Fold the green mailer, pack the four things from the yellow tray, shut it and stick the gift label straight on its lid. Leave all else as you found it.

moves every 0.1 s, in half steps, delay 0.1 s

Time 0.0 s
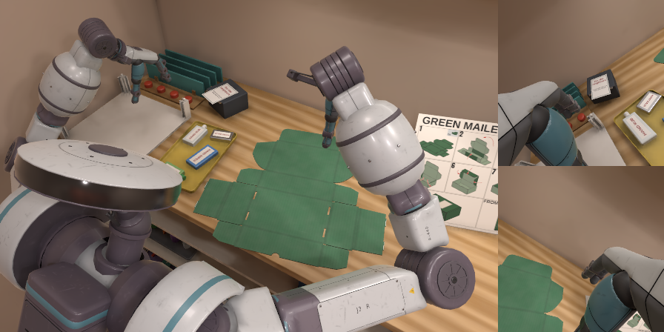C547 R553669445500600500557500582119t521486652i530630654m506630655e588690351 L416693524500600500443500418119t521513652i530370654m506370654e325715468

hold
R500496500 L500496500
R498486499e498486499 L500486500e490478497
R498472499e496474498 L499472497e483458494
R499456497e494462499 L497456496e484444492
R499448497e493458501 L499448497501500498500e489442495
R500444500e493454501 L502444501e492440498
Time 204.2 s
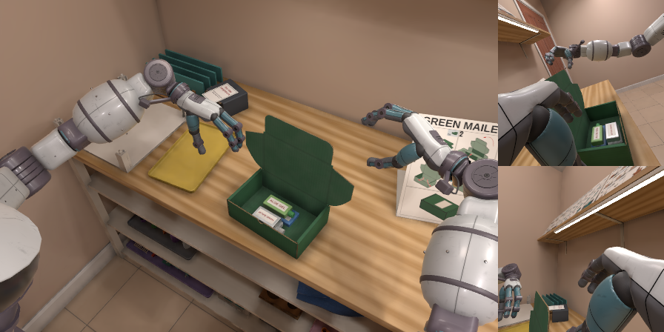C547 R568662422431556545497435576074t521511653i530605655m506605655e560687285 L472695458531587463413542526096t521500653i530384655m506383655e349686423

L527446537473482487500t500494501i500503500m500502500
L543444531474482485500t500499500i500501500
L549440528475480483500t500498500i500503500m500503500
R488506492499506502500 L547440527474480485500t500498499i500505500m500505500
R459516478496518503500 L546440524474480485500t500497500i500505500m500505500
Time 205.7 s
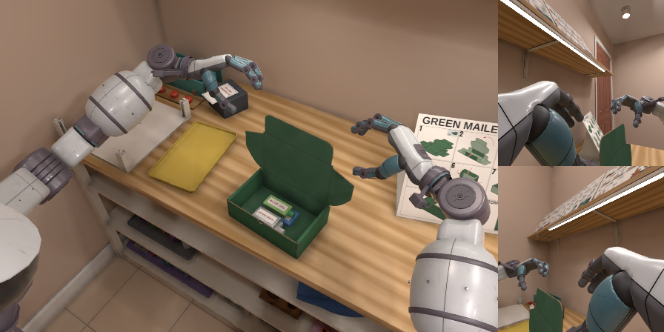C547 R560665418435556552507437577074t521511653i530605655m506605655e559693272 L493667471563556446425563478073t521489653i530395655m506395655e362688424

L501500498
L501500498
hold
hold
R480516515 L519518483
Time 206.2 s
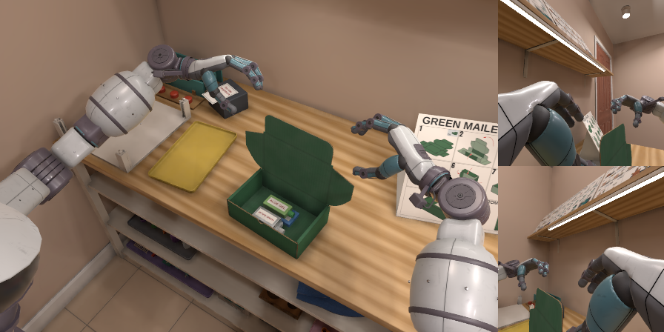C547 R560665418435556552507437577074t521511653i530605655m506605655e559693272 L493667471563556446425563478073t521489653i530395655m506395655e362688424

R459534531501500498500i499499500 L541536466
R444548542 L552548456501500498500
R446546543501498498500 L552546461
R447546541501498498500t500501500 L551546458503500499500e516528485
R449542538504498497500t500502500i500498500m500498500 L549544457504500497500t500498500i500502500m500502500e516526485
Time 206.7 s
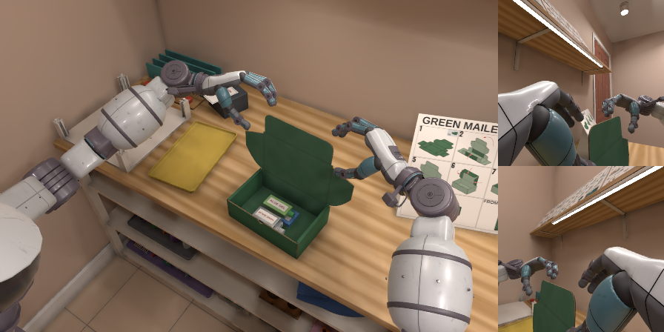C547 R548676427435556551505436577074t521511653i529605655m506605655e554699278 L505677461563556447426564479073t522489653i530395655m506395655e367695420

R456534528508498493500t500505500i500497500 L537532464510500494500t500497500m500501500
R467522518514496485500t500502500i500499500m500499500 L524522474516502490500t500491500i500506500m500503500
R480512504519494478500 L507512481525506485500t500498500i500502500m500503500
R488504497524492474500t500507500i500495500m500497500 L498504486530508483500t500497500i500503500
R493498492526492473500t500501500i500499500m500499500 L493498492534508481500t500488499i500508499m500505499
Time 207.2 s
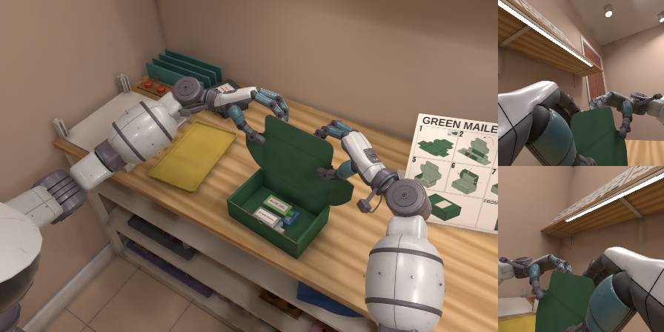C547 R541681431442558557490425566064t521517653i529600655m506602655e549706282 L510682455568558455433574495063t522483653i530400655m506399655e370702417

R489498490526490473500t500503500i500496500m500496500e487516505 L494500490534510481500t500498500i500503500m500503500
R486502482526492473500t500503500i500497500m500498500e486520493 L486504482532508480500t500498500i500502500m500502500
R481502475527494475500t501513499i500491499m500496499e481528484 L479502474531506477500t500505500i500499500m500501500
R475504468529494476500t501523496i500486498m500493498e474536481 L475504468529506476500t499504500i500499500m500501500
R473504469532494475500t501522496i500487498m500492498e473536483 L475504468530506474500m500501500
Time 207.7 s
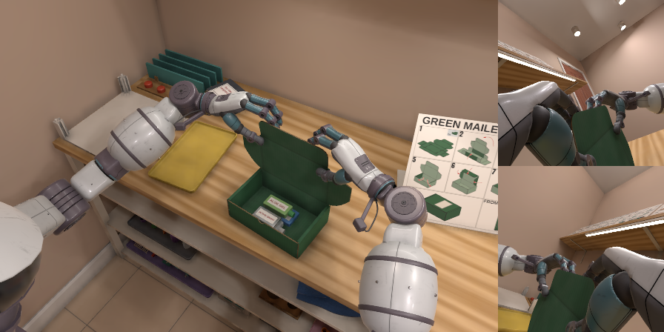C547 R537681426452555569469416545041t524531652i529591654m506595653e544712279 L506682450577554467450584521058t522481653i530403654m506402654e370708412

R477506474532492475500t499507499i500495500m500495500 L479506474532506475500i500500501
R482508478529490476500t497493501i501502500m500501501 L482512478531508477500t499501500i500501500
R485510480527490475500t497491502i501503501 L484510481530510479500e503518484
R484510481528490474500t496491502i501503501 L486510482530510479500e506516487
R487510485528488474500t496493501i501503501m500502501 L489512486532512480500t498496500i500503500m500501500e511512490
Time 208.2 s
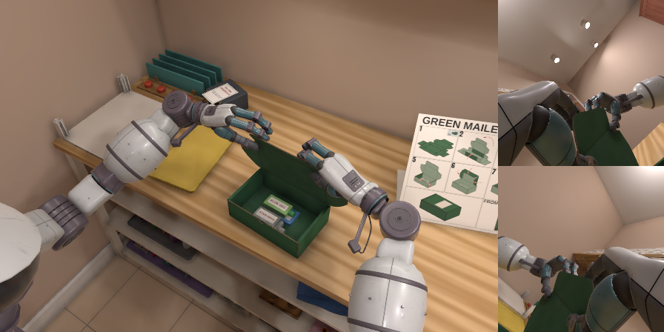C547 R533682421459547578450417523045t525528653i529592654m506594654e538720277 L502684445585546475467584544058t524482653i529403654m506403654e369715406

R490514489526486473500i501501500m500500501 L492514489532512480500t498491499i500506499m500503499e516508494
R495516493525486470500t496493500i501503500m500501500 L495514493534512481500t498486498i500509499m500504499
R495516496524486469500t496495500i501501500m500499500 L496516494535514483500t498484497i501511498m500505499
R500516500522486468500t496494500 L500516500535514488500t498490498i501509499m500505500
R505520504516488468500t496498500i501498500 L505518504535512492500i501508499m500504500
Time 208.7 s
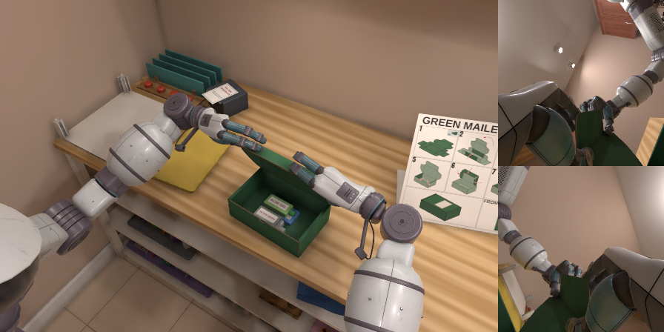C547 R531686419461538584427432497050t524525653i529595655m506595654e535721281 L500687443590539479487569572035t523465651i530410654m506410653e373716405

R506522510508492469500t497501500 L507522508532508498500t499499501i500506500
R506524510500498471500t498509499i500493499m500497499 L509524509527502504500t499499501i500507500m500502500
R505522509499502475500t500518497i500487498m500494499 L507524508523496509500t500496500i500507499m500503500
R502522505497506479500t502526494i500482496m500491498 L505522503520492509500t499508501i500498500m500499501
R502518505497508483500t501514497i500489498m500495499 L504518502516492508500i500499500m500500501
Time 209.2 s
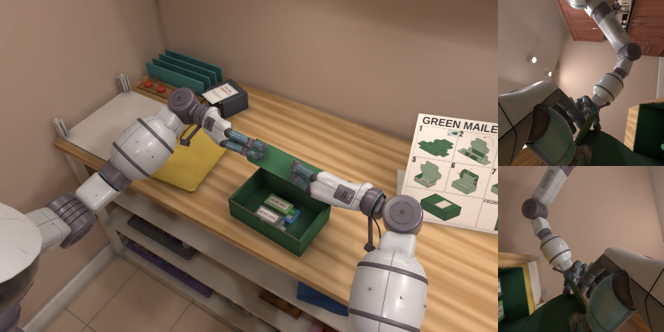C547 R532691421469544584415448496024t523542650i529586653m506588653e538718282 L502693445589545488485552584031t522464652i530413654m506412654e373714408

R501512503495508491500t500507498i500490498m500495499 L502510501509494504500t499509502i500497501m500498501
R502502501496502505500t499499500i500493499m500499500 L500498500495500502500t500506501i500498501m500498500
R501492498494498517500t499490502i501499500m500502501 L499488502482504500500
R503484499495494524500t499480504i501506501m500508502e497498510 L498482504474506499500t500505500i500496500m500496500e513496502
R504480495496494527500t499486503i501503501m500503501 L495482502472506498500t500501500i500499500m500499500
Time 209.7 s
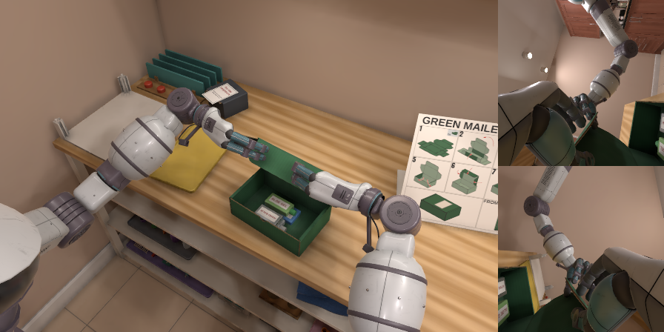C547 R533690421467545583418442499033t522535652i530587654m506588654e538718282 L502692445588545485484558580046t521475653i530409655m506409654e374713408

R512472479495496529500t499490502i500505501m500503501 L477472507472504498500t500503500i500497500m500497500
R519462460493500528500t500497500m500500501 L456462514471502500500t500501500i500499500m500499500
R534450439490502526500t500495500i500505500m500504500 L430450522471498504500t500504500i500496500m500496500
R543442423488504525500t500499500i500501500m500501500 L417444525472496507500t500501500i500499500m500499500e439490506
R552436419485506526500t500497500i500503500m500503500 L412438531472494509500t500504500i500496500m500496500e431482509
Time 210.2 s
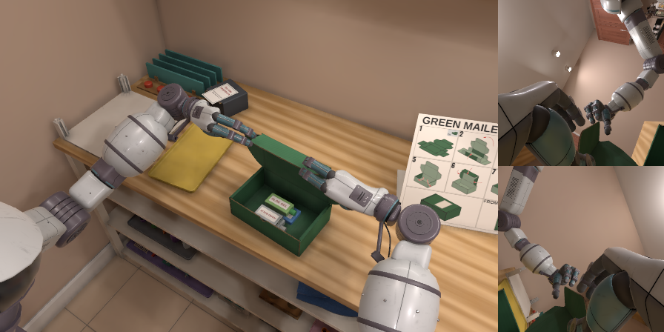C547 R539680409457542580434425504049t521524653i530594655m506592654e540718275 L489682449587542474483575563053t521479653i530405655m506405654e367712408

R551440427486508524500t500494500i500504500m500506500 L418440532474494508500e438480510
R534460456490506515500 L449464524484496506500
R512488484 L482488509
L501502503
hold
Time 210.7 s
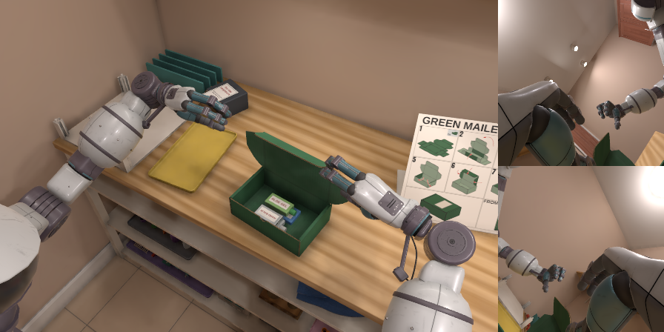C547 R546672399455543578443419512060t521518653i530598655m506598655e544716266 L478674453586543471477582553059t521482653i530402655m506402654e358709410

hold
hold
R498498499
R500498500
hold
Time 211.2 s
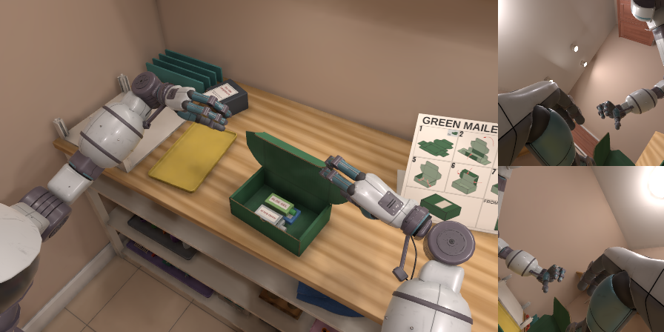C547 R546672399455543578443419511060t521518653i530598655m506598655e544716266 L478674453586542471478582553059t521482653i530402655m506402654e358709410

hold
hold
R508512502508502488500 L500512509515496496500
R516526503515506474500e501500494 L500526518528492491500
R522534504519508465500 L500534522536492489500
R523534502519508465500 L500532522538492489500
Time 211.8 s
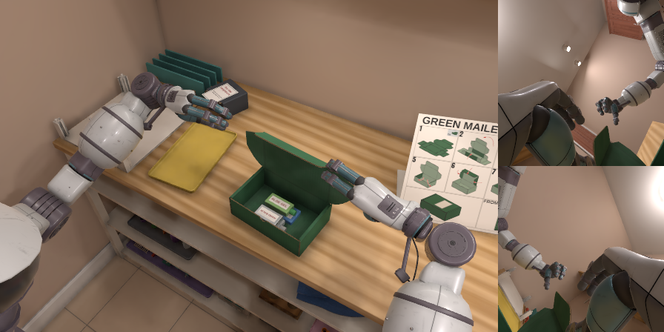C547 R550677400466541585429429506060t521518653i530598655m506598655e544716265 L478679457590541483480571567059t521482653i530402655m506402654e358710409

R522534504519508465500 L499530521538492489500
R522532504517508464500 L499532521538492489500
R522530504517508464500 L500534522537492491500
R522534504518508467500 L500536524537490491500e490506493
R522536504518508467500 L500534524538490489500e486508491
